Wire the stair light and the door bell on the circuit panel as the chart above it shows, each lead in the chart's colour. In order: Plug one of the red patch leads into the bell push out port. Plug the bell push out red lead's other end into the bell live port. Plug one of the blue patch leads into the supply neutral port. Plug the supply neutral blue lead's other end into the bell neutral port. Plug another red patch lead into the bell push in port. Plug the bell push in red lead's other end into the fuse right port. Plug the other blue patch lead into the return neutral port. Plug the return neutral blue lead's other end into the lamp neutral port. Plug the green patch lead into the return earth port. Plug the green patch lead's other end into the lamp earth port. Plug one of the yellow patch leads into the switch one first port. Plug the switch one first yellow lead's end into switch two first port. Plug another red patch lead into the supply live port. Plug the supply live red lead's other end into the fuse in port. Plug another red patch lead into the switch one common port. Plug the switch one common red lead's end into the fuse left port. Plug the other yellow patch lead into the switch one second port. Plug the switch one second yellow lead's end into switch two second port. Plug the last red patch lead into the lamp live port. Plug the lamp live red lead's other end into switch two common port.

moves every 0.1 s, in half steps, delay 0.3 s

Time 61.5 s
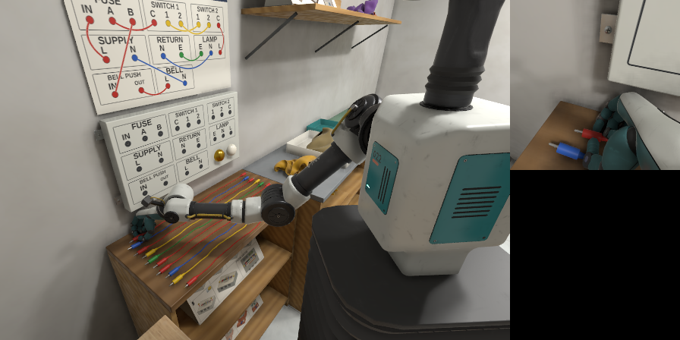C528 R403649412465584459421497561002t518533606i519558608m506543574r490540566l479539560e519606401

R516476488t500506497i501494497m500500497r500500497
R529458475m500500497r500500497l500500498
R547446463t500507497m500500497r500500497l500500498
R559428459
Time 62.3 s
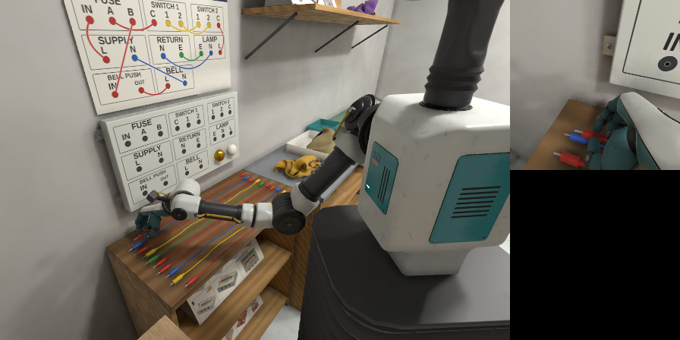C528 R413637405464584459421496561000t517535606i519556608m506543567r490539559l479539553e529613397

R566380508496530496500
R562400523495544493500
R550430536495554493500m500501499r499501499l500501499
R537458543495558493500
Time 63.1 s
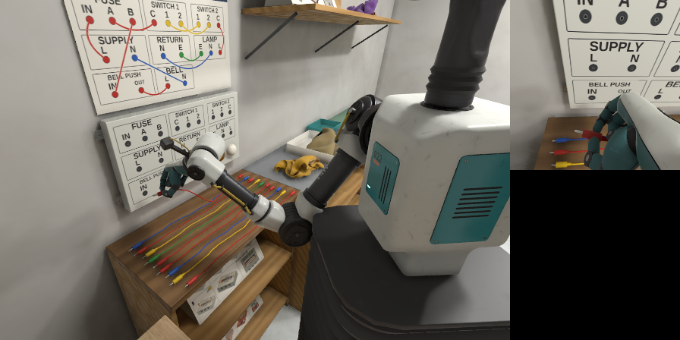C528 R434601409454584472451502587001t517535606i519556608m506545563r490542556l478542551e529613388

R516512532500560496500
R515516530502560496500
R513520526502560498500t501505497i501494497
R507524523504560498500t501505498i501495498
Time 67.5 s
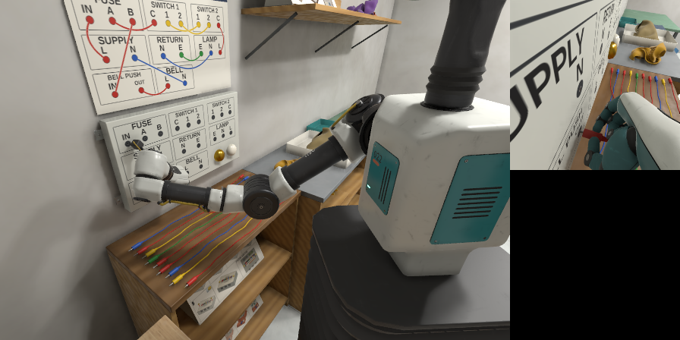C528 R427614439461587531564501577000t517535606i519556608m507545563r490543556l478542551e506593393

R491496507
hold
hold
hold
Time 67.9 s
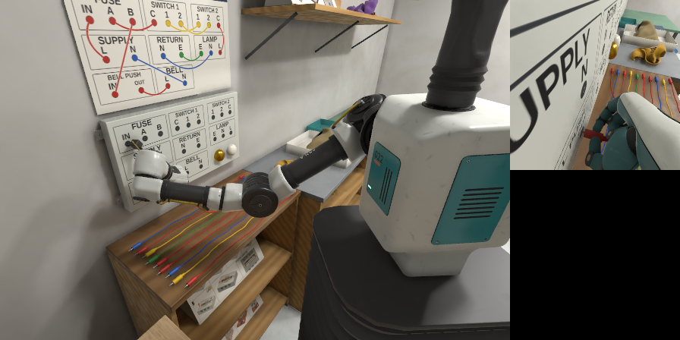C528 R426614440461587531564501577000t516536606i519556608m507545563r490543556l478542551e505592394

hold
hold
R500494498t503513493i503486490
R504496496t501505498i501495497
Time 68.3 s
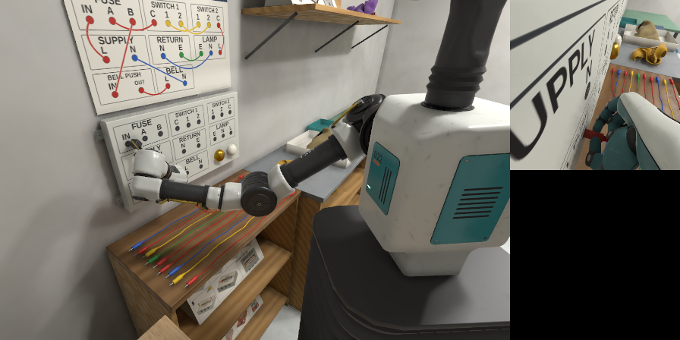C528 R426614440461587531564501577000t516536606i519556608m507545563r490543556l478542551e505591394

R504496496t500499500i500501500
R505494495t500496501i500503500
R511484489t499495501i499505500
R522470482t500493500i499508499m500499505r500498503l501498502
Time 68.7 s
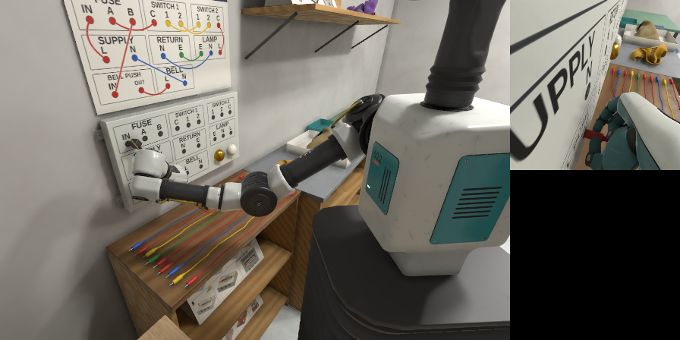C528 R426614440461587531564501577000t516535606i519556608m507545563r490543556l478542551e505592394

R538454486503494494500t501497500m500499506r500498506l500499503
R553448498505484489500i500503500m500500507r500499504l501498506
R564462524509470479500m500500506r500500503l500499503
R569482544510460469500t501501500i500499500m500500505r500500502
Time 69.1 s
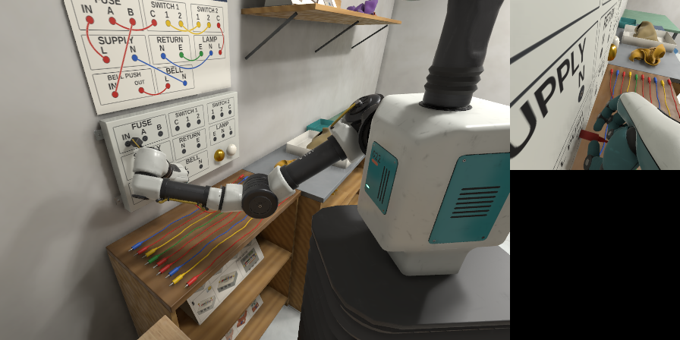C528 R428612439461587531564501577008t516530607i518562608m507544564r490542557l478542551e506593393

R572498557512456463500l500500502
R572506559513456461500m500500502r500500502
R570512559511458461500r500500502
R569514561511458459500r500500502l500500502
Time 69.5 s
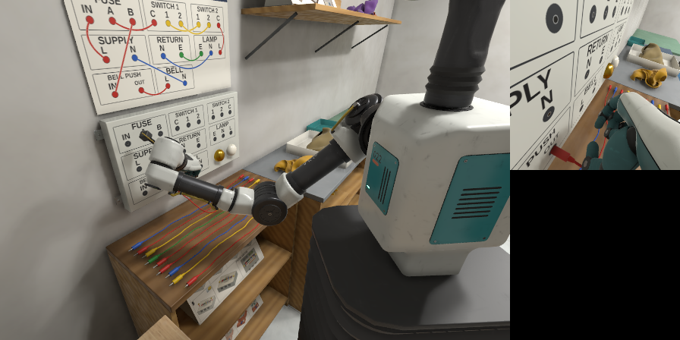C528 R439605442467590528548490587011t517529607i518565608m507544572r490541562l478540556e513601396

R569516561511458459500r500500502
R567518560511458459500
R567520562511458459500r500499501l501499501
R567520562511458459500r500499501
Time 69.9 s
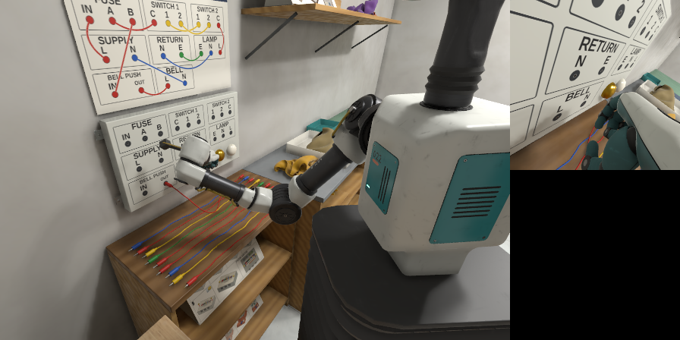C528 R454608455484595528514474596010t517530607i518565608m507544574r490541564l478540558e526610409

R565522560511458457500
R562522558511458457500
R558524557511460457500
R556526557511460459500
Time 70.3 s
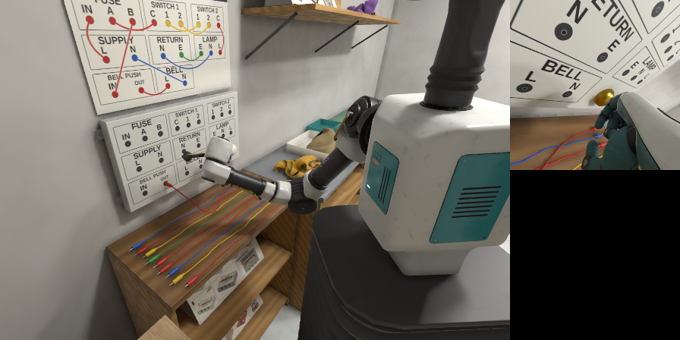C528 R468613468503594533478468592010t517530606i518565608m507544574r490540566l479539560e543613426

R552530556511460457500
R546534558511460457500
R539542563511460457500
R528552566511464459500
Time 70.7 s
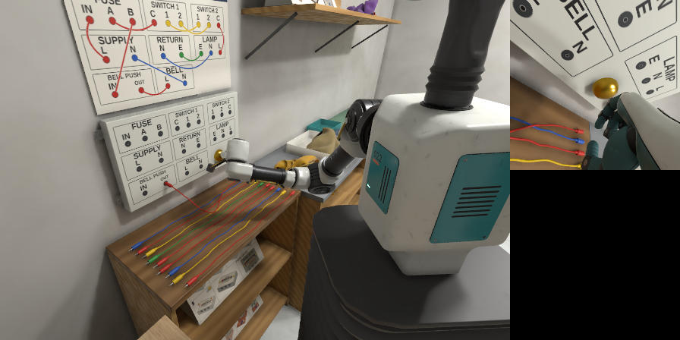C528 R481618481520588543444474578010t517530606i518565608m507544574r490540566l479539560e562606446

R512562570508470469500
R494566566504480480500
R482560552
R476548529
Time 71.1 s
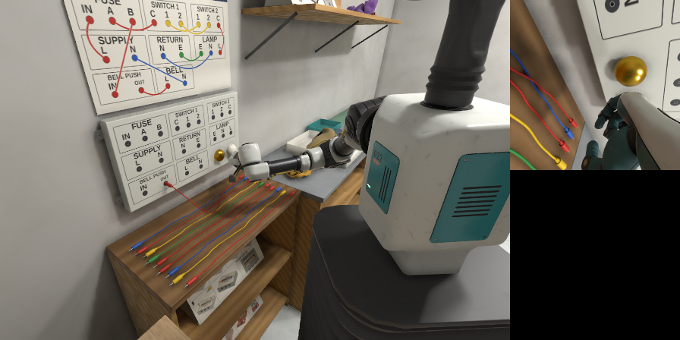C528 R490627494531576557419490558010t517530606i518565608m507544574r490540566l479539560e574591461

R480528512
hold
hold
hold
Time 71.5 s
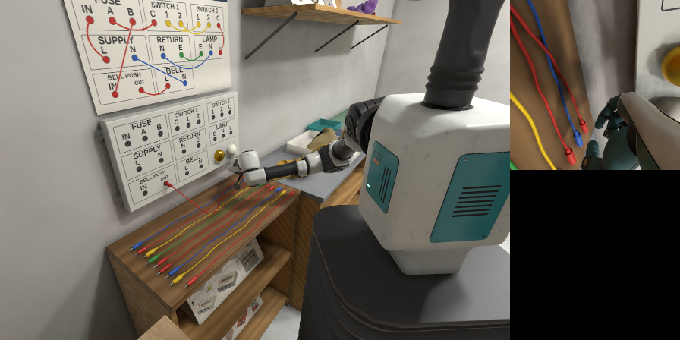C528 R487639506533572561414497550010t517530606i518565608m507544574r490540566l479539560e572596457

R500496498500500500500
hold
hold
R489506509506500497500
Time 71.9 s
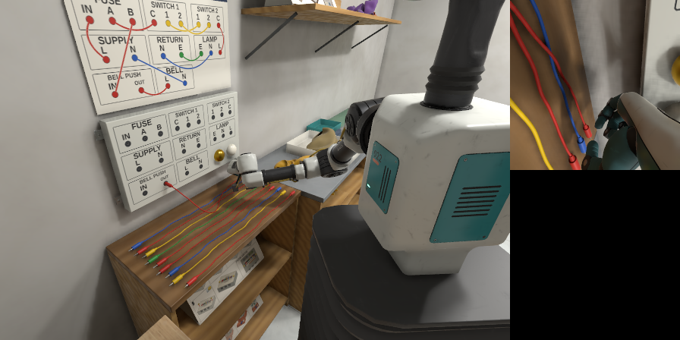C528 R486641506532572561414496550010t517530606i518565608m507544574r490540566l479539560e571598455

R480518520513500493500
R479530524515500492500
R487534527511500493500
R500524530506500497500
R514510532
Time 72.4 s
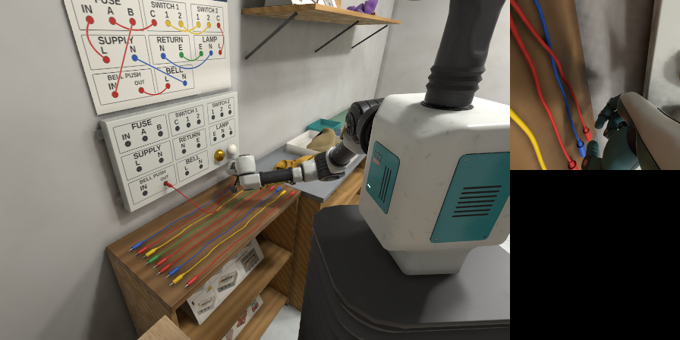C528 R484643509535568565414496550010t517530606i518565608m507544574r490540566l479539560e565604449

R519502528
R518502522
R511502511
hold
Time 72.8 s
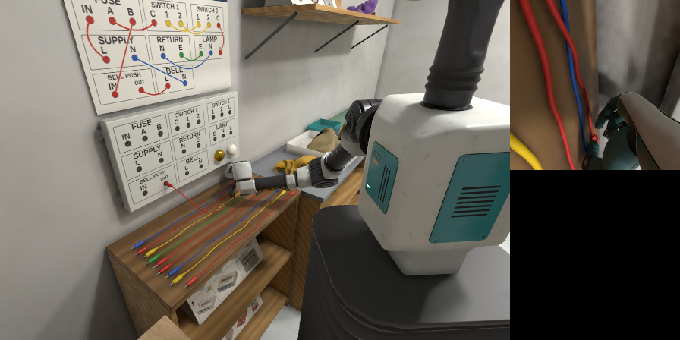C528 R483648514537565567414497550010t517530606i518565608m507544574r490540566l479539560e563604448

Rt501499501
hold
Rt502498501
Rt501504501i500495500
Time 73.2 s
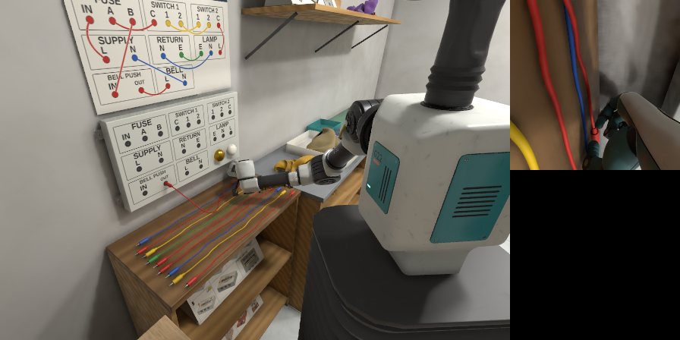C528 R485648517536565567414497550009t517530606i518565608m507544574r490540566l479539560e565603450

hold
Rt501504500i501495500
Ri501495500
Rt501502500i501495500
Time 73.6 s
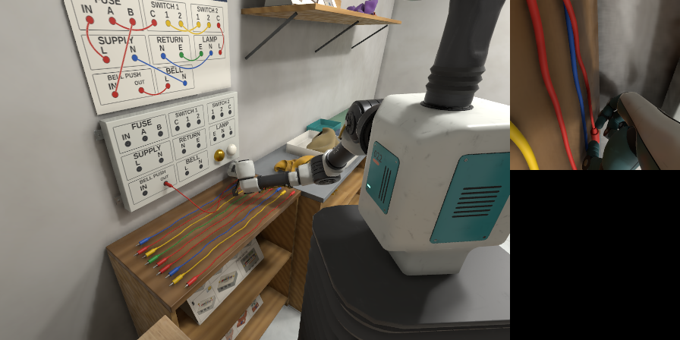C528 R485648518536565567414497550009t517530606i518564608m507544574r490540566l479539560e565603450

Rt501498500i500497500
Rt501501499i500497498r500500499l500500499
Rt501504498i501495497m500500497r500500497l500500498
Rt501507497i501493496l501500497
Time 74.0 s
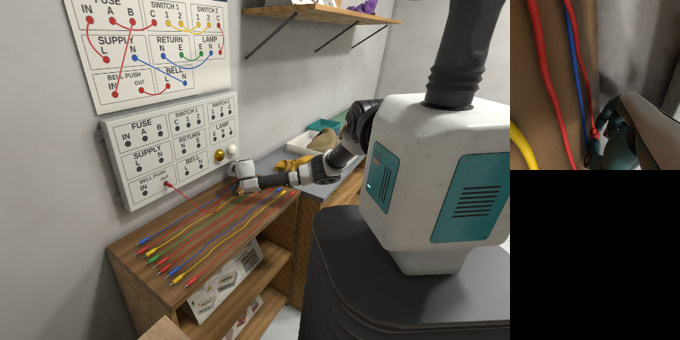C528 R486648518536564567414496550003t517534606i519558608m507544574r490540566l479539560e565603450

Ri501494497m500500497r500500497
R507492495m500500497r500500497l501501497
R516480488i501493497m500500497r500500497
R529460477t501505498i501494497m500500497r500500497l500500498
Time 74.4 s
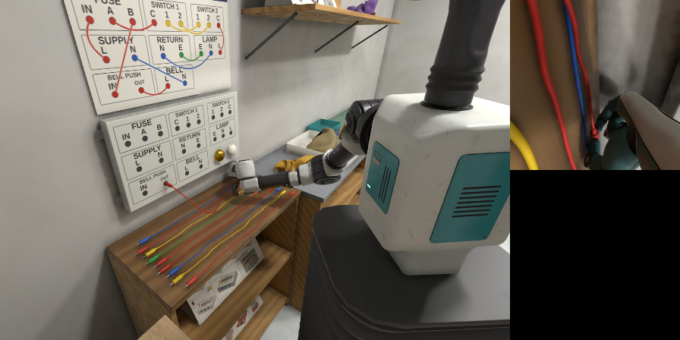C528 R486648518536564567414496550002t517534606i518557608m507544572r490540564l479539558e565603450

R542442467t501503499i501496498m500500497r500500497l500500498
R539430446500492500500m500500497r500501498
R520426420500480496500l500501499
R490430396501466494500t501504498i501495498m500501498r499501499l500501499
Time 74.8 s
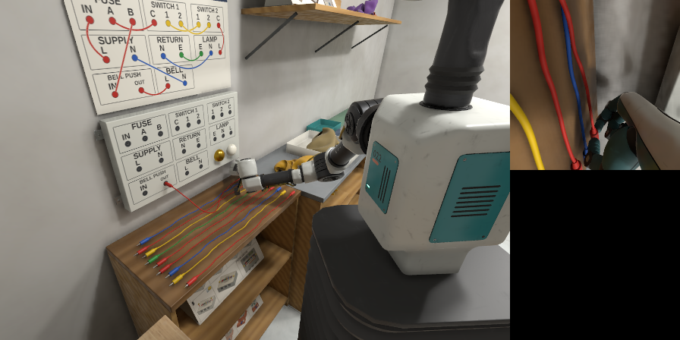C528 R488645516536565567414496550002t517534606i518557608m507544568r490540560l479539555e569600453

R463442385501454494500t501505498m500501498r499501499l500501499
R447454387499446494500i501494497m500501498r499501498l500501498
R438462394498442496500t501506497i501493496
R435466402498442496500m500500499r500501499l500501499
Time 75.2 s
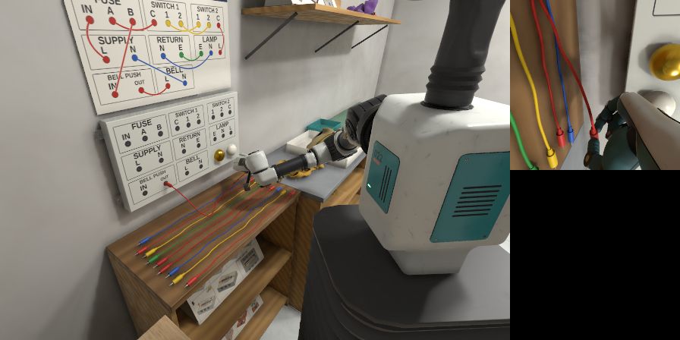C528 R492631502528564572408497538002t517534606i519557608m507544565r490541558l479540553e580584465

R433468403498440498500r500501499
R432468407498440500500
R436470412498440500500
R439470418496440500500
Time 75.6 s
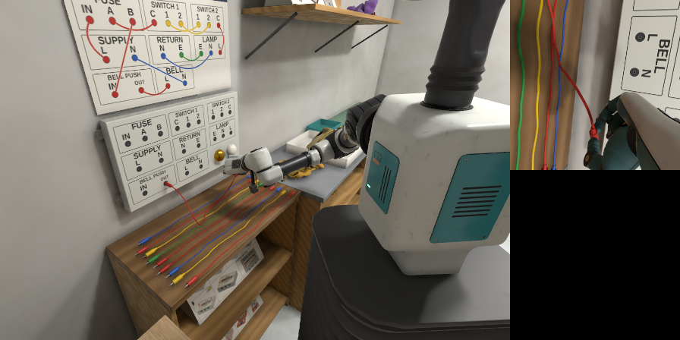C528 R480624481501563577400501501002t518534606i519557608m507545563r490542557l478541551e580585465

R439470422496440502500
R440468430496440502500
R441466441498442502500
R442470463498448500500
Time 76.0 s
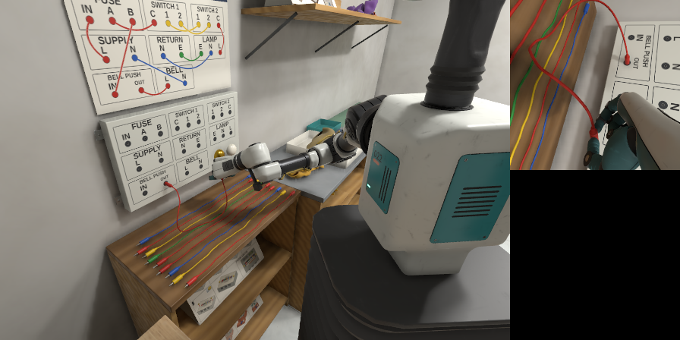C528 R466618464471564571408502460002t518534606i519557608m507545563r490542556l478542551e578587463

R438478493498458502500
R440488517498472502500
R449500526
R466506518
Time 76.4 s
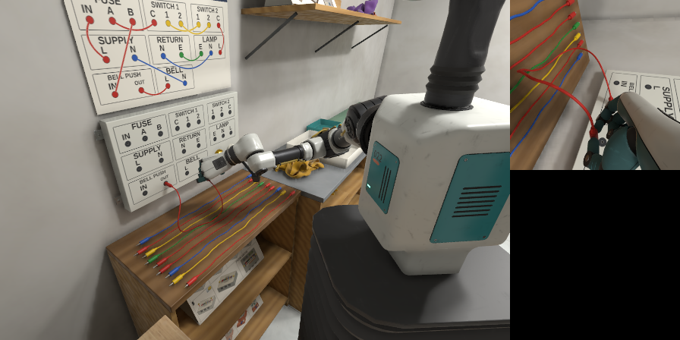C528 R454613452446565553430501428002t518534606i519557608m507545563r490542556l478542551e572583466

R483504506
Rt500504498i501495498r500501500
Rt500503499i501497499m500500501
Rm500500502r500500502l501499501
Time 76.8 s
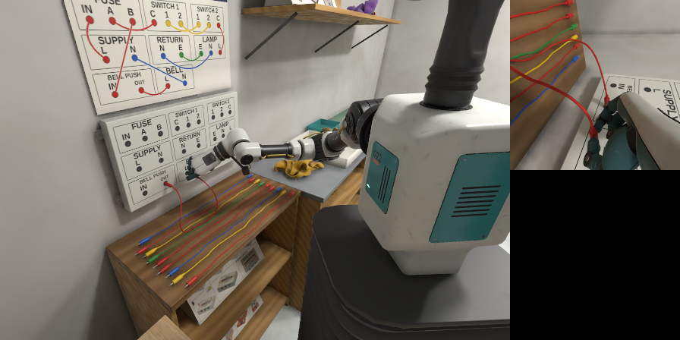C528 R444613456440566546440500420002t518534606i519557608m507545563r490542556l478542551e564588463

Rt500503498i500496497l501499502
R496496502500496500500t500504498l501499501
R489496505500494502500t500505498i500495497
R489498505m500500499r500500499l500501499
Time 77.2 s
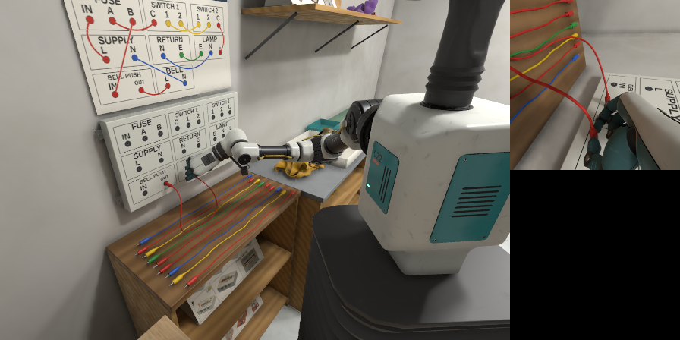C528 R443613456440566546439500420002t517534606i519557608m507545564r490543557l478542551e564589462

R492500503500498500500
R494496501
R496496502
R496496504i501494498
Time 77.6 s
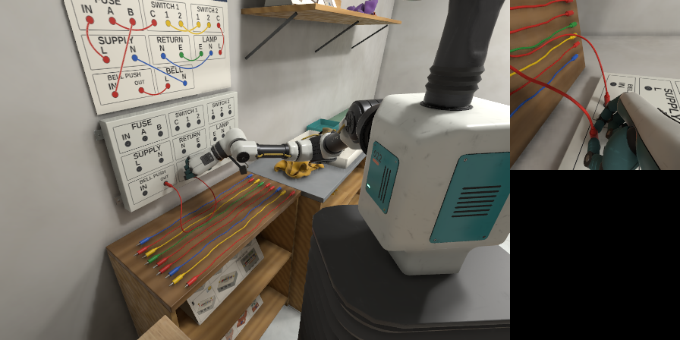C528 R441613457438565544442499419002t517534606i518557608m507545565r490542558l479541552e563589462

R494498503r500501499
Ri501495498
Rt500506497i501494497m500500499l500500499
Rt500507496i501493496
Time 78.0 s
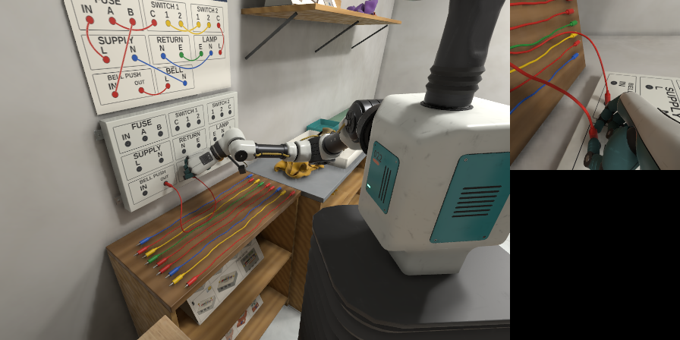C528 R440613458438565544442499419002t517534607i518557608m507545564r490542557l478542552e562589461

Rt501508496
Rt501509495i502492495
R496496502498498498500t502514493i503487492
R494494503495496493500t502519489i504483488
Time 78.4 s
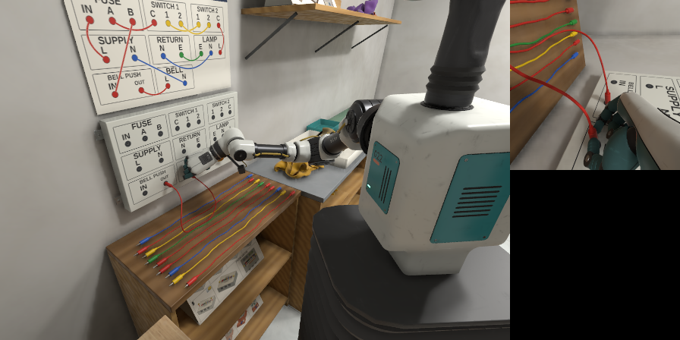C528 R440613458438565544442499419002t517534606i518556608m507545563r490543556l478542551e561590461

R491494505495496493500
R489496507496498496500t501520488
R489498505i504483488
R491496505
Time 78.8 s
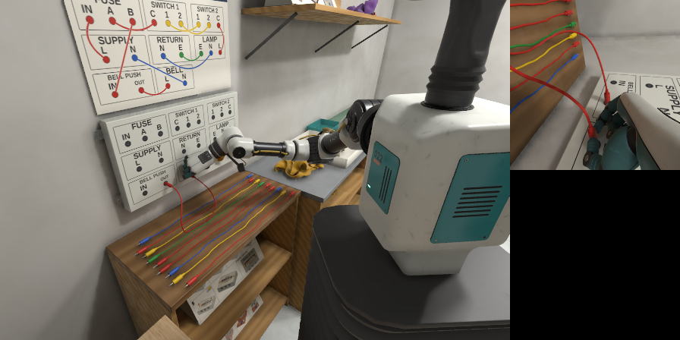C528 R440613458439568541443499418002t518534607i519556608m507545563r490543556l478542551e560589462

R489498505
R487498507
R487500507
hold
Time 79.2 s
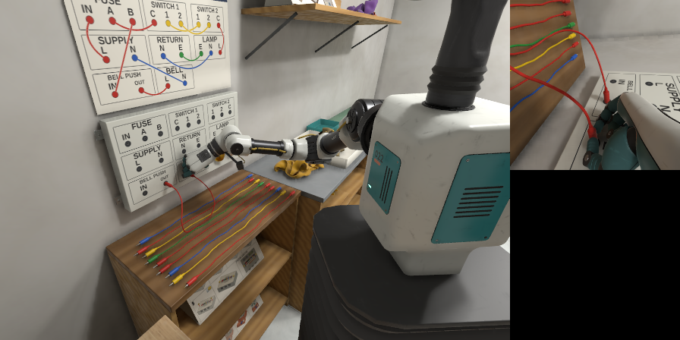C528 R439613459440569540444499417002t519534607i519556608m507545563r490543556l478542551e558589461

hold
R496498502t500515492i503487493
R500496498t500505498i501495498
Rt500499500i500501500
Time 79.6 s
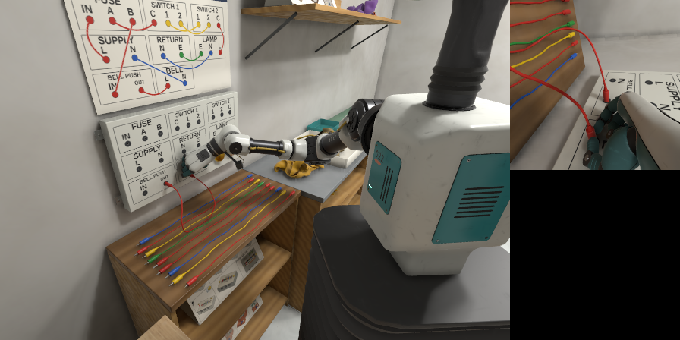C528 R438612459440569540444499417002t519534606i519556607m507545563r490543556l478542551e557589461

R500496496t500496501i499503500
R509500491t500496500i499504500
R520502484
R526504481t500501499i500503500m500499503r500499502l500499501
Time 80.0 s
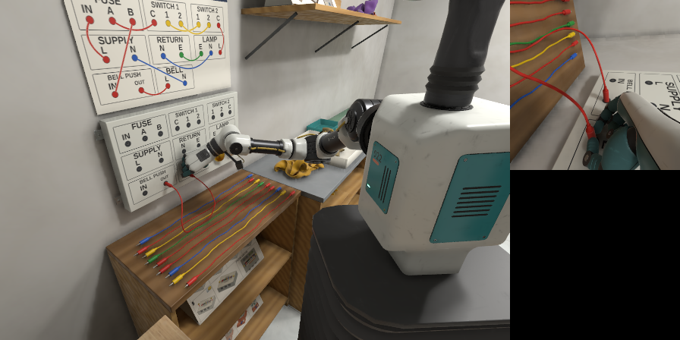C528 R438612459440569540444499417002t519533606i519556607m507545563r490543556l478542551e558588462

R524504481m500500506r500500504l501497503
R516502486t499502500i500502500m500500506r500499504l501498505
Rm499500506l501499503
Rm499499505r500497504l500500502
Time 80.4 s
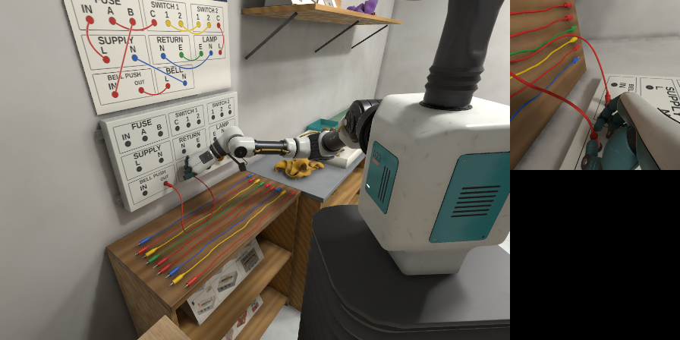C528 R442614456440569540444499417006t518531606i518561608m507544566r490542558l478540552e562586464

Rm500499504r500498505l500500502
Rm500500502
R500496498t500505500i500495500m500500502r500500503l501500504
hold
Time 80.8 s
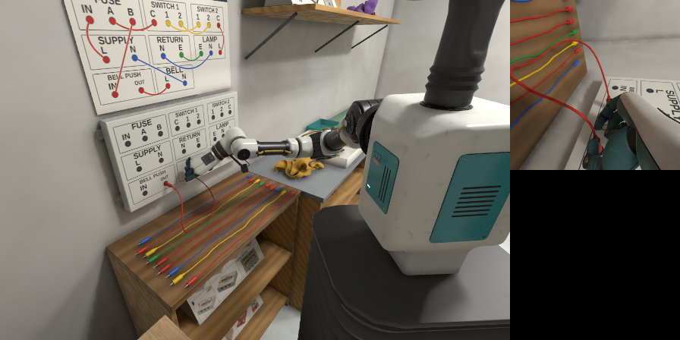C528 R443614456440569540444499417006t518532607i518562608m506543573r490540563l478539556e563586464

Ri500495500
Ri501495500
Rt500496500i501495500
Ri501495500
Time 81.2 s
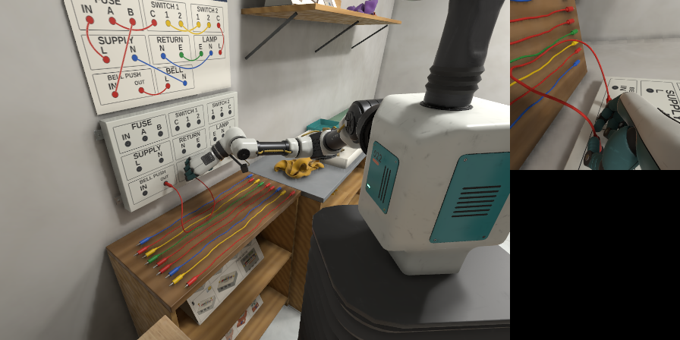C528 R443614456440569540444499417000t518536607i518558608m506543574r490540566l479539560e563586464

Rt500500499i500499499
Rt500506497i500497497m500500498r500500498l500500498
Rt501509496i501495496m500500497r500500497l500500497
Rt501508496i501493496m500500497
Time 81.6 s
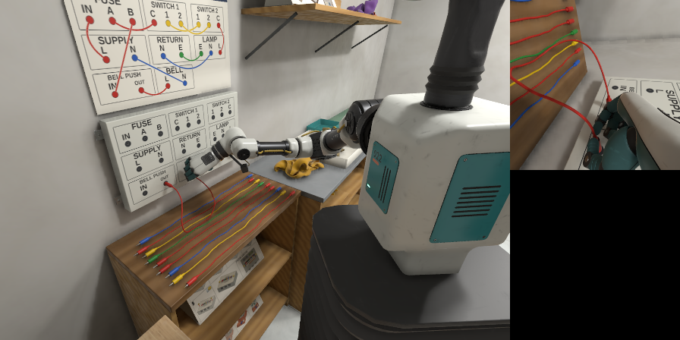C528 R443614456440569540444499417000t518533607i519553608m506543574r490540566l479539560e563586464

R498496500m500500497r500500497l501500497
R494498503t501508496m500500497r500500497
R491498505m500500497r500500497l501501498
R487500507m500500497r500500497l500500498
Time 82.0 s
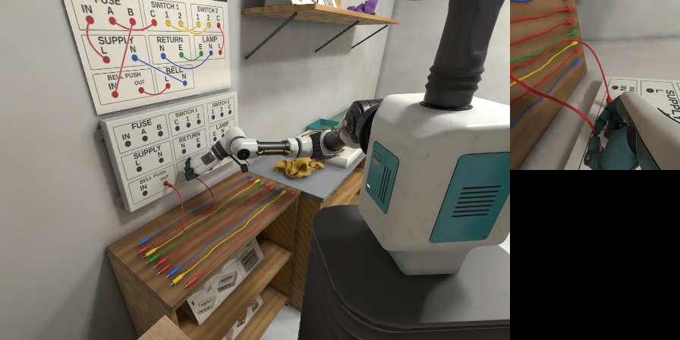C528 R443614456440569540444499417000t518535606i519553607m506543571r490540564l479539557e563586464

R487500509
R487500511m500500497r500500497l500500498
R487500511
Rt499506499m500500497r500501498l500501498
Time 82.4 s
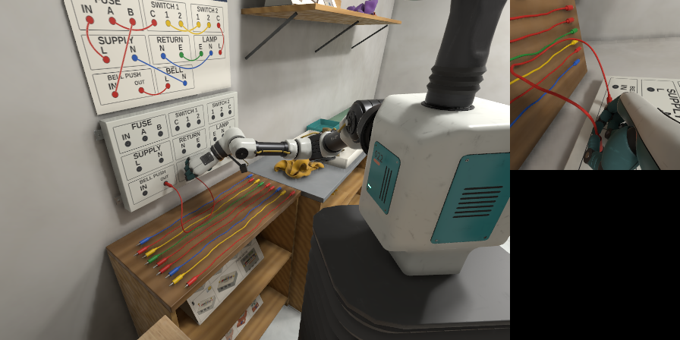C528 R442614456440569540444498417000t519537604i519553607m506543568r491540560l479540554e562587463

R491498505
hold
Rm500501499r499501499l500501499
hold
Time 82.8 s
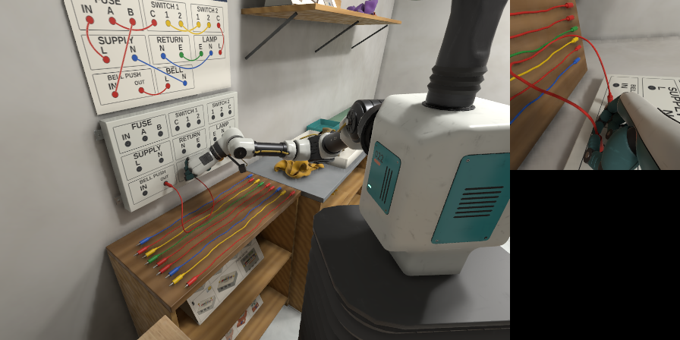C528 R441615457440569540444498417000t519537604i519553606m506544564r491540557l479540552e561588462

R498496500t499503500i500498499m500500502r500500501l500500501
R502494496t499497502i499506501m500499507r500499503l501499505
R509486493t499493502i499511501m500499506r500499508
R516474488t499492502i499511501l500499503
R521452474494504497500m500500502l500500502
R525436459484512496500i499502500m500500505r500500502l500500502
